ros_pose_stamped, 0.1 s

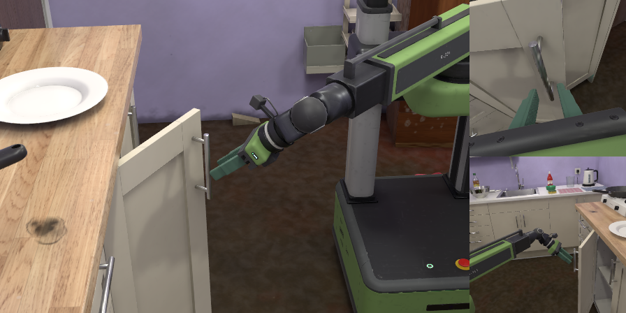R 394 -631 749, -29 -71 -64, -93 38 0, 35. Camera 1700 -638 1571, -85 3 -52, 4 100 -2
pose: {position: {x: 0.3940, y: -0.6312, z: 0.7494}, orientation: {x: 0.506, y: -0.751, z: 0.236, w: 0.352}}
gripper: {position: 0.0353}

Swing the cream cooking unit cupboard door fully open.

pose: {position: {x: 0.3829, y: -0.6584, z: 0.7493}, orientation: {x: 0.506, y: -0.751, z: 0.236, w: 0.352}}
gripper: {position: 0.0303}
